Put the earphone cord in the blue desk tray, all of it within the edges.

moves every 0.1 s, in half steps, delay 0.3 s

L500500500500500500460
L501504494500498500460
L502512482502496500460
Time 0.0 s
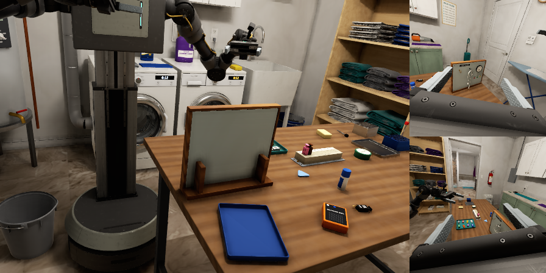C523 R451500499599507510511468406110e336523459 L539533540480507402402506521110e524569643

L503526460504490499460
L505542435506484499460
L503556417507480497460
L500566403509476498470
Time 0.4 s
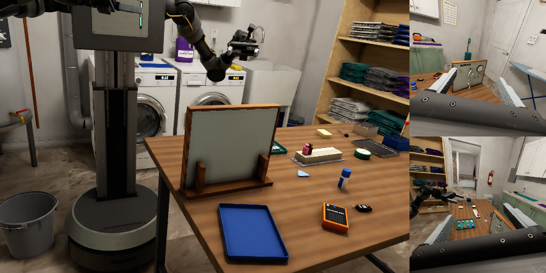C523 R451500499599507510511468406110e336523459 L540534538481508402402506519083e524569642

L495568398511474498500
L491568397511472498500
L487564398511470498500e442562388
L481564397511470498500e420564377
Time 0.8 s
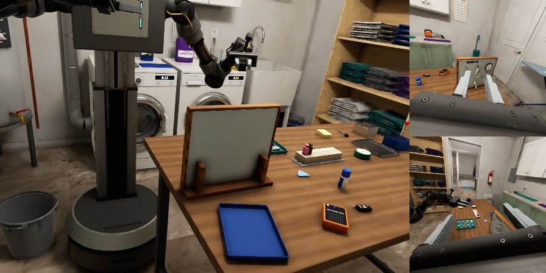C523 R451500499599507509511468406110e336523459 L541545521495512401400506506031e523575632

L475560398513470497500e395562371
L470560401513470497500
L470548419511474498500
L476534443508482500500
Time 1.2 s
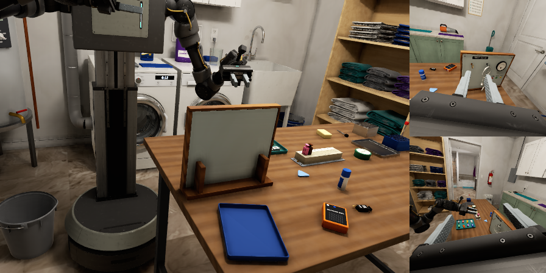C523 R451500499599507509511468406110e336523459 L539557502513519403401507488031e513587611

L485518466504488499500
L491514477502490499500
L491514477502492500500
L491514475504492501500e443498470
